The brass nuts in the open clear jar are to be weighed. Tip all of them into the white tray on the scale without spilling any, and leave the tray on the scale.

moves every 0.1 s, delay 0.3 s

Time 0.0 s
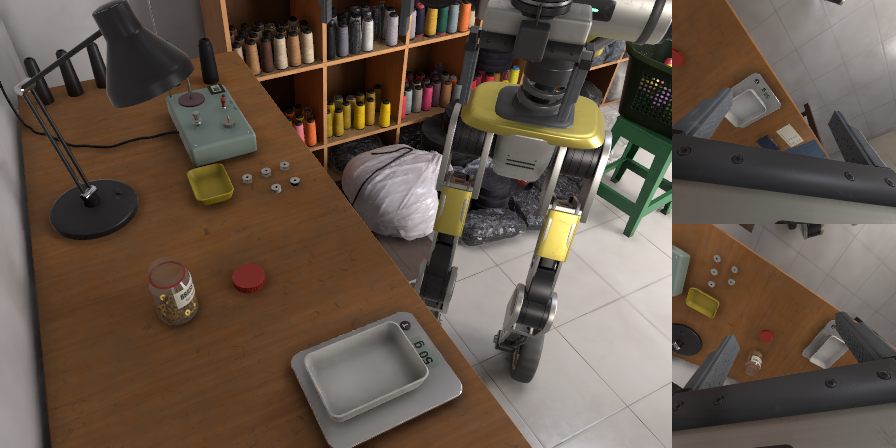C544 R510585446500600500594500467110e487542513 L555591398500600500594500467110e626552393

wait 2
R501501497499501498500
R503503493497503495500
R505505488495505492500
R506506484493507489500e495508501
R507507479491509486500e494510502
R508507475490512483500e492514501
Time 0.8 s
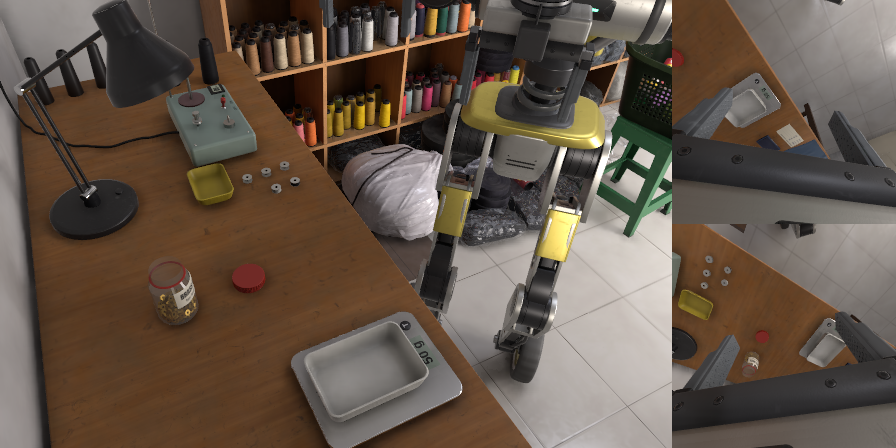C544 R511586444505600497593494464110e486543513 L555591398500600500594500467110e626552393

R508506470489514480500e491517501
R506503466488517477500e490521501
R504501463488519475500e490522501
R499500460488522473500e490524501
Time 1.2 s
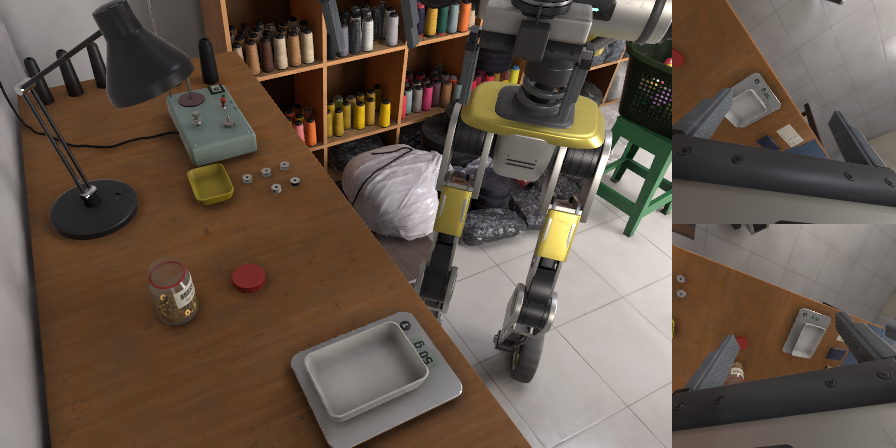C544 R514589434526595481582468453110e483547513 L555591398500600500594500467110e626552393

R493498458488525471500e490527501
R486497457489527469500e490530501
R478499458490528468500e492529501
R469502459491530467500e493531501
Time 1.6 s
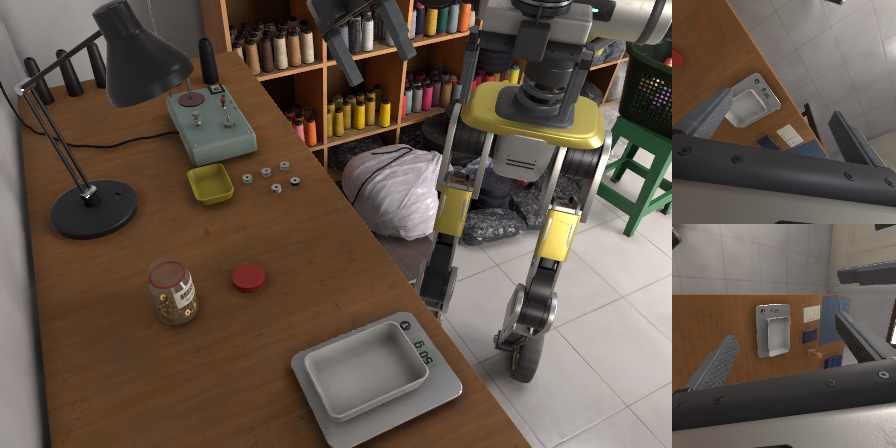C544 R515590419547578458552437442110e479556513 L555591398500600500594500467110e626552393

R461506462492532467500e494532502
R454512467493533467500e496532501
R448520473495533468500e496533501
R444528480496533468500e498532501
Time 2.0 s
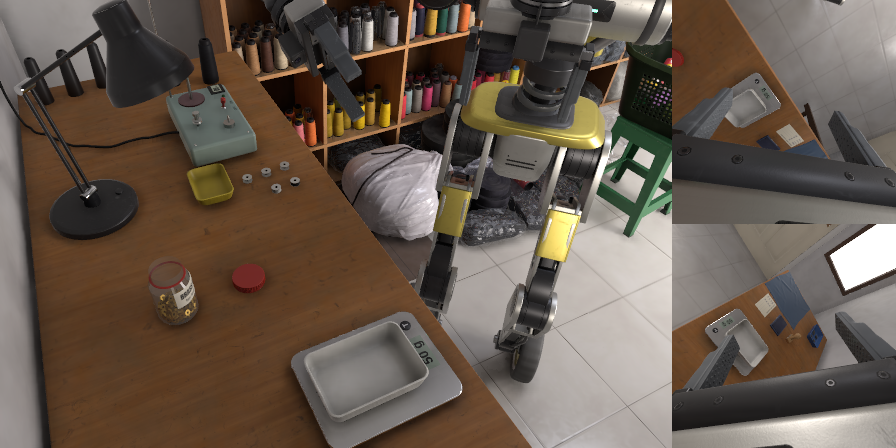C544 R504590399550540423482418446110e475569513 L555591398500600500594500467110e626552393

R443535488497533469500
R445544495498533472500
R449550502499532474500
R455553509500530476500e504526500
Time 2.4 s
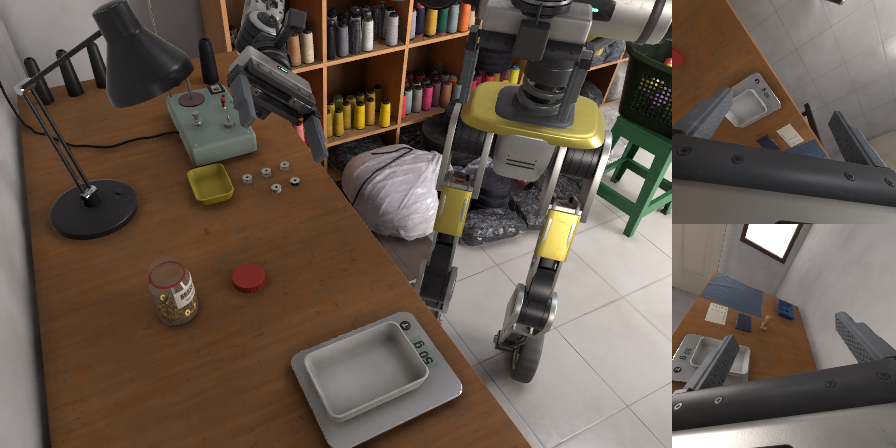C544 R481600389519516403425439476110e474583514 L555591398500600500594500467110e626552393

R461555515501529478500
R468554518502527481500
R475553521503524484500e505520500
R481547522502521487500e504515500
